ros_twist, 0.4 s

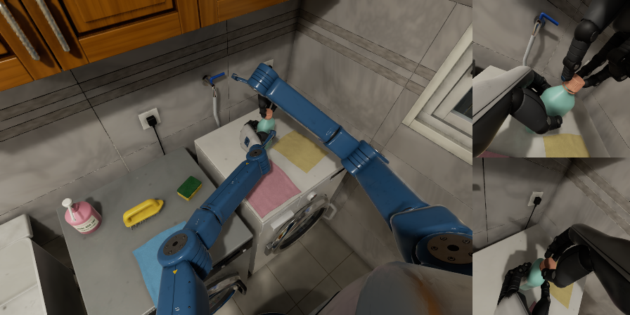R 807 -497 228, 6 -2 -100, 33 -94 4, 28, tips 22 39 177, 34 88 177, 8 91 177, -15 61 79, -31 59 72. L 806 -492 116, 23 -87 -44, -97 -25 -1, 56, tips 21 -27 177, 30 -104 178, 6 -105 178, -17 -103 173, -39 -102 155. Camera 210 100 949, 51 -36 -78, -59 -81 0

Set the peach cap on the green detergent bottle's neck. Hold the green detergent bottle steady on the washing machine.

right_twist: {linear: {x: 0.000, y: -0.001, z: -0.001}, angular: {x: 0.03, y: 0.00, z: -0.40}}
right_gripper: {position: 0.013}
right_thumb: {thumb_x: 0.000, thumb_y: 0.000, thumb_z: 0.000}
right_index: {index_x: 0.000, index_y: 0.000, index_z: 0.000}
right_middle: {middle_x: 0.000, middle_y: 0.000, middle_z: 0.000}
right_ring: {ring_x: 0.000, ring_y: 0.000, ring_z: 0.000}
right_little: {little_x: 0.000, little_y: 0.000, little_z: 0.000}
left_twist: {linear: {x: 0.000, y: 0.000, z: 0.000}, angular: {x: 0.00, y: 0.00, z: 0.00}}
left_gripper: {position: 0.041}
left_thumb: {thumb_x: 0.000, thumb_y: 0.000, thumb_z: 0.000}
left_index: {index_x: 0.000, index_y: 0.000, index_z: 0.000}
left_middle: {middle_x: 0.000, middle_y: 0.000, middle_z: 0.000}
left_ring: {ring_x: 0.000, ring_y: 0.000, ring_z: 0.000}
left_little: {little_x: 0.000, little_y: 0.000, little_z: 0.000}
